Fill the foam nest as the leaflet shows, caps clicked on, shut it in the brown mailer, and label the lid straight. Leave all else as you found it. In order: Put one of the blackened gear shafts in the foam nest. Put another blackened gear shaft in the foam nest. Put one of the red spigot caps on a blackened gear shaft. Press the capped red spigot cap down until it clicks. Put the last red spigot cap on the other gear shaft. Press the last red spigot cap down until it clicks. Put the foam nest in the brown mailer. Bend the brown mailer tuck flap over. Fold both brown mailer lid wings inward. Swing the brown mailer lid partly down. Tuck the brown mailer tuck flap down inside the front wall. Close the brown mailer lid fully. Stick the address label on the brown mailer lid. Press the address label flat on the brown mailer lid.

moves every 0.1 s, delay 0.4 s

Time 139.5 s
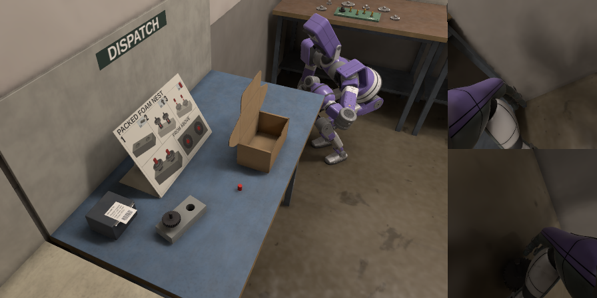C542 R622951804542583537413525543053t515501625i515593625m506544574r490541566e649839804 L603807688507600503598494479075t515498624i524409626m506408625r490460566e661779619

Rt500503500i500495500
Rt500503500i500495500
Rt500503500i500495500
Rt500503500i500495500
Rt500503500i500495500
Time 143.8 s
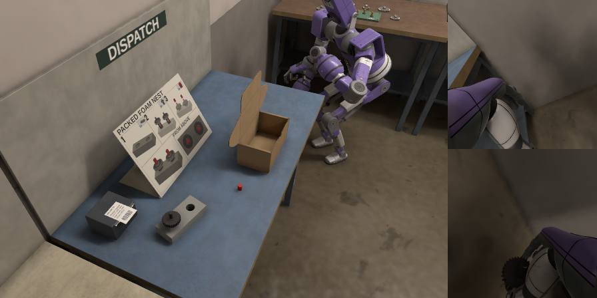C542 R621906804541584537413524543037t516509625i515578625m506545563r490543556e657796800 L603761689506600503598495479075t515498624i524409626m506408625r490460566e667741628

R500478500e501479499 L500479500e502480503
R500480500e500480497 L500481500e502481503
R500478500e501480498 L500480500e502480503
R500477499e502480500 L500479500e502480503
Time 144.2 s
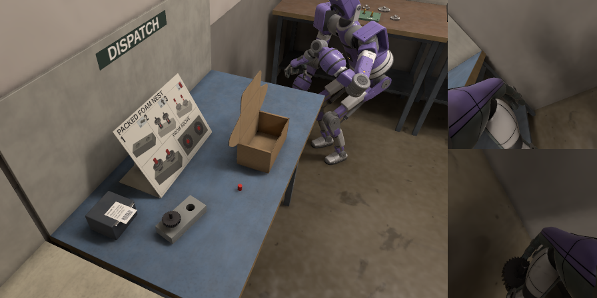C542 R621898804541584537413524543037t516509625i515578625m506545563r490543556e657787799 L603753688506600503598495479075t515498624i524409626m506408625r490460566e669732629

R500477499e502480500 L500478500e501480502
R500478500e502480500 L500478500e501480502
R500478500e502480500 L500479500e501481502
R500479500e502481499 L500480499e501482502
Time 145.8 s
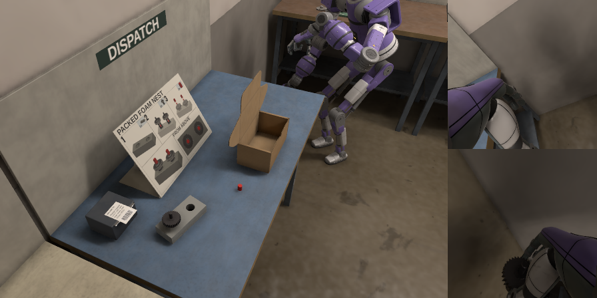C542 R621862804541583537413524543037t515509625i515578625m506545563r490543556e660752798 L602717688506600503598495479075t515498624i524409626m506408625r490460566e671698633

R501492501e495488493 L500493500e501493503
R502496501500500499500e499495497 L500497500500500499500
Re501499500
L501499499
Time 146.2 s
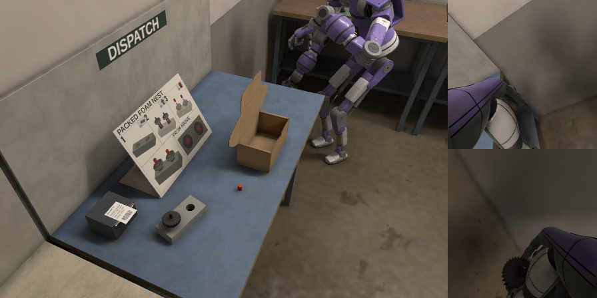C542 R621854804541583537413524543037t515509625i515578625m506545563r490543556e659743795 L603710688506600503598495479075t515498624i524409626m506408625r490460566e673691634

R499499499
L500499500
hold
R498494499499499500500
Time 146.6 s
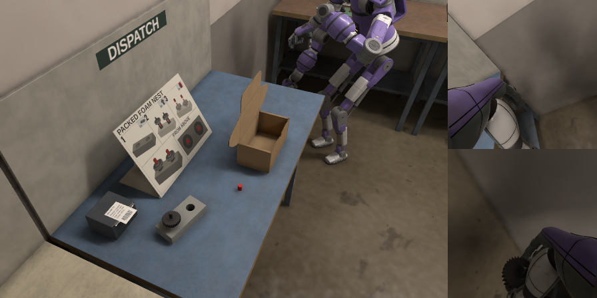C542 R622852805542583537413525543037t515509625i515578625m506545563r490543556e658740793 L603708689507600503598494479075t515498624i524409626m506408625r490460566e673689635

R495484500497497501500
R493475501495495501500
R492472501494493501500
R491467501493492502500
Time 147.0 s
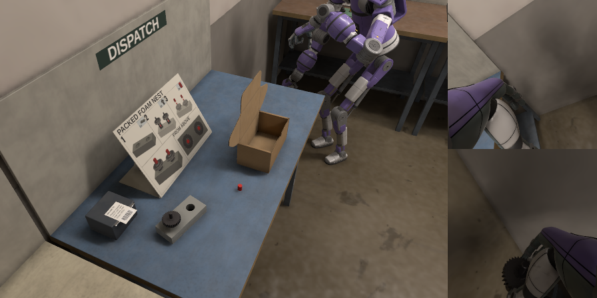C542 R622852804542583537413525543037t515509625i515578625m506545563r490543556e658740793 L603708688507600503598494479075t515498624i524409626m506408625r490460566e673689635

R488457501491490502500
R485449501489488502500e518484549
R484445501487487503500e511480551
R484445500487487503500e505477548
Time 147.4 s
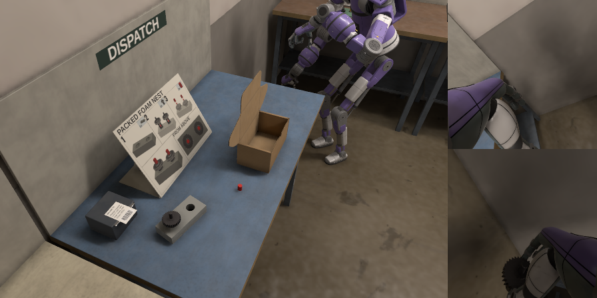C542 R620843804538586534410526535037t515509625i515578625m506545563r490543556e669740806 L603708689507600503598494479075t515498624i524409626m506408625r490460566e673689635

R483445499488487502500e498474544
R482445498488487502500e493472540
R483447495489488502500e489472535
R483447493490489502500e485472532
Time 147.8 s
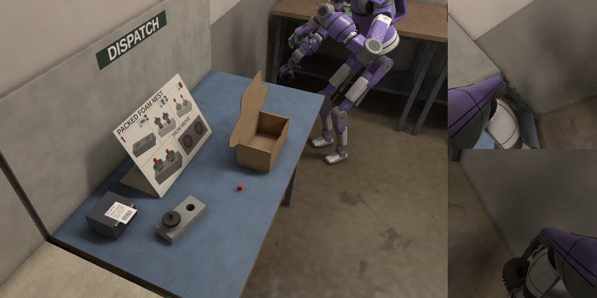C542 R615826805531591527405527517037t515509625i515579625m506545563r490543556e677734826 L603708688507600503598494479075t515498624i524409626m506408625r490460566e673689635

R482448491490491502500e483474527
R481449489491491502500t502524497e480475522
R480447487492491502500e478476519
R480449485492493501500e477478515
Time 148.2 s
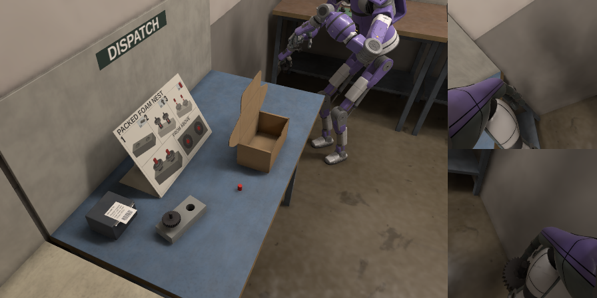C542 R607802804523596516403524493037t514509624i515579625m506545563r490543556e675722844 L603707689507600503598494479075t515498624i524409626m506408625r490460566e673689635

R480450484493493501500e476481510
R480449482493493502500e475483507
R481451480494494501500e473486504
R481451479494495501500e471488500
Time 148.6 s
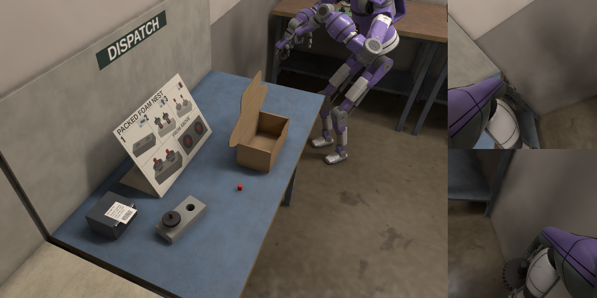C542 R599777799517598505405518474037t514509624i515579625m506545563r490543556e667711854 L603707688507600503598494479075t515498624i524409626m506408625r490460566e673689635

R480453478495495501500
R480452477495495501500
R480453476496496501500
R481453475496496501500
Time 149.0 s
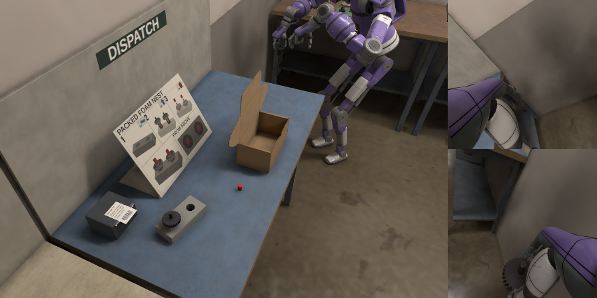C542 R592759791516599497408514464037t514509625i515578625m506545563r490543556e656704857 L603708688507600503598494479075t515498624i524409626m506408625r490460566e673689635

R481454475496496501500
R481454475496496501500t503524497
R480453475496496501500
R480453475495496501500
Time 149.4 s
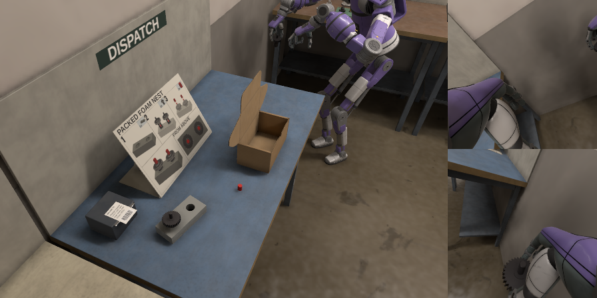C542 R583739781515599491411509456037t514509625i515578625m506545563r490543556e643701853 L603707688507600503598494479075t515498624i524409626m506408625r490460566e673689635

R481454475495496501500
R481452474496496502500
R481453475496497502500
R484460479497497501500
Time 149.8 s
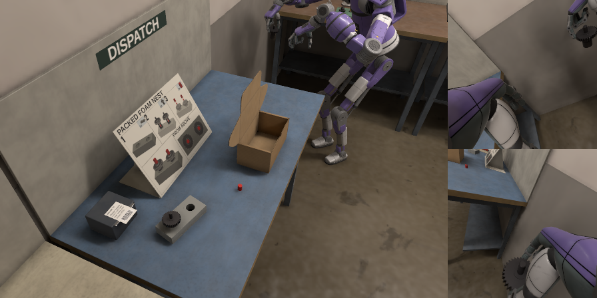C542 R574716769514598486414506449037t515509625i515578625m506545563r490543556e627700843 L603707688507600503598494479075t515498624i524409626m506408625r490460566e673689635

R492479489
R498493497
R500498501499500501500
hold
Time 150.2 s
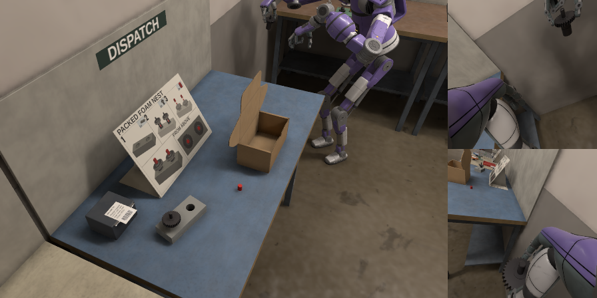C542 R565697757514597481417501444037t515509625i515578625m506545563r490543556e612695829 L603707688507600503598494479075t515498624i524409626m506408625r490460566e673689635

hold
hold
B500502499
B500505497
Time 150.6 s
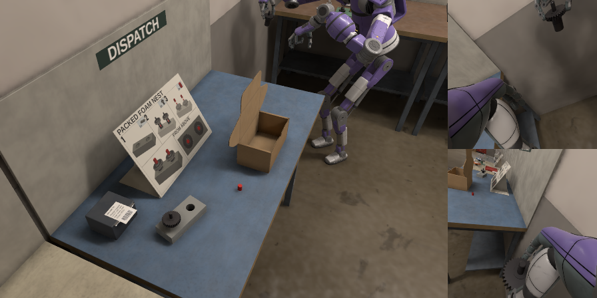C542 R563692754514597480418500443037t515509625i515578625m506545563r490543556e609693826 L603707689507600503598494479075t515498624i524409626m506408625r490460566e673689635

B500507494
B500509493
B500512491
B500515489
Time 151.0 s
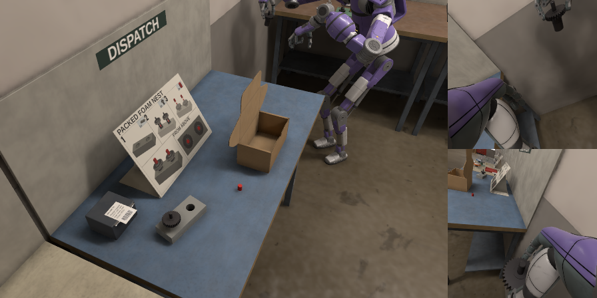C542 R563692754514597479418499443037t515509625i515578625m506545563r490543556e609693826 L603707688507600503598494479075t515498624i524409626m506408625r490460566e673689635

B500517487
B500518486
B499520485
B499523483
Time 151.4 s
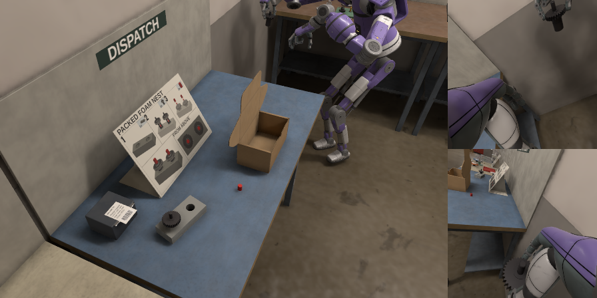C542 R565692754513597479417499445037t515509625i515578625m506545563r490543556e612693824 L603707687507600502597494476075t515498624i524409626m506408625r490460566e672689632

B500525481
B500528479
B500529479
B500530478
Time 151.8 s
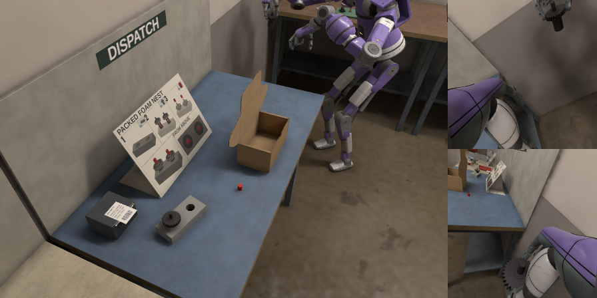C542 R568692752512597478414499449037t515509625i515578625m506545563r490543556e618693820 L603707683507600502596494472075t515498624i524409626m506408625r490460566e669689626

B500532476
B500534474
B500535473
B500536473
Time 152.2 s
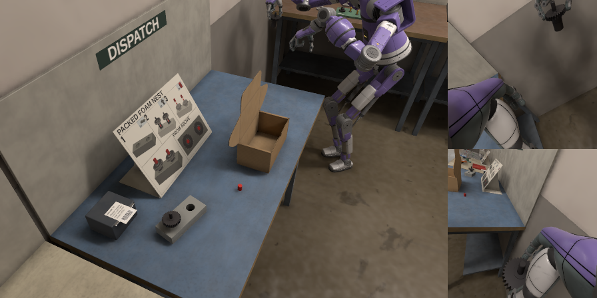C542 R573692749511597478411499454037t515509625i515578625m506545563r490543556e627693814 L603707678507600502594494466075t515498624i524409626m506408625r490460566e666689617

B501536473
B501538471
B500539471
B500539471
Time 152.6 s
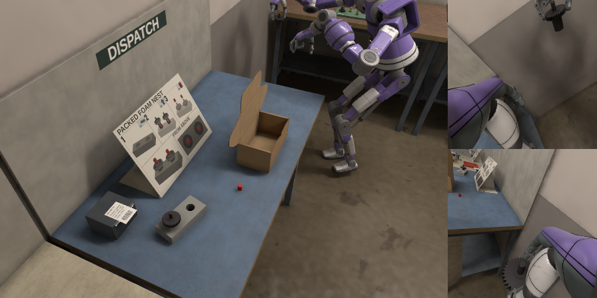C542 R578692745509597477408499461037t515509625i515578625m506545563r490543556e637693806 L602707672507600501591494459075t515498624i524409626m506408625r490460566e660689606

B500539471
B500538471
B500539470
B500540470
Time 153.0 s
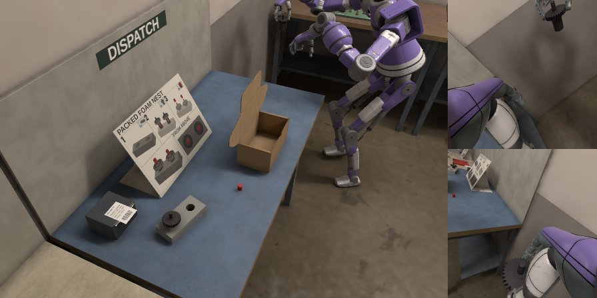C542 R583692740507597476405499470037t515509625i515578625m506545563r490543556e647693796 L601708665507600500587494451075t515498624i524409626m506408625r490460566e653689595

B500540470
B501538471
R500499501 B501538472
R500499501500500499500 B500538472
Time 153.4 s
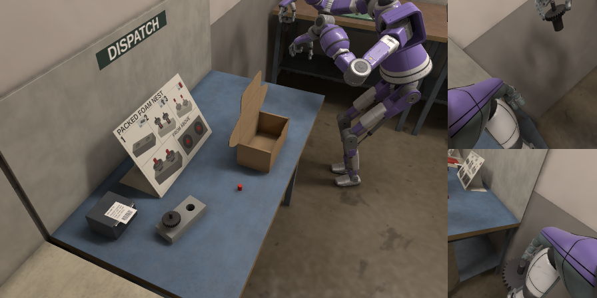C542 R588692735505597476402499479037t515509625i515578625m506545563r490543556e657693785 L599707659507600500582494443075t515498624i524409626m506408625r490460566e645689584

B500537472
B500535473
B500534475
B500532476
